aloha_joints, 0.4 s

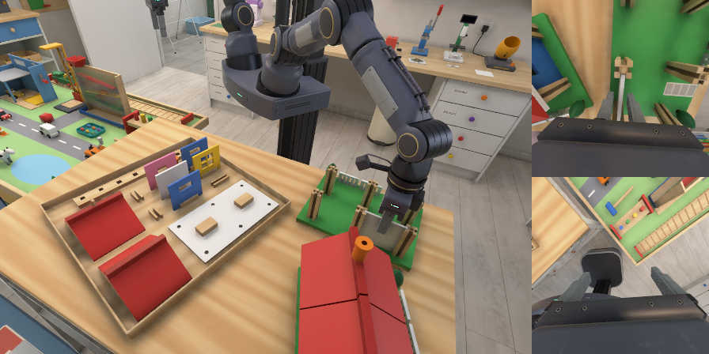R joints -9 6 -4 110 -21 67 14, 373 -242 1050, 0 0 -100, 0 -100 0, 110. L joints 73 46 -16 51 10 64 -145, 156 780 855, 0 0 -100, -86 -51 0, 24. Torso joints 526. Base. Camera 620 1011 1345, -40 -65 -65, -87 49 4
[1.273, 0.805, -0.283, 0.898, 0.177, 1.112, -2.525, 0.22, -0.151, 0.102, -0.068, 1.928, -0.372, 1.169, 0.240, 1.00, 0.526, 0.000, 0.000, 0.000]

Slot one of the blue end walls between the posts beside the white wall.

[1.204, 0.698, -0.308, 0.975, 0.155, 1.146, -2.425, 0.22, -0.151, 0.102, -0.069, 1.928, -0.372, 1.169, 0.239, 1.00, 0.526, 0.000, 0.000, 0.000]
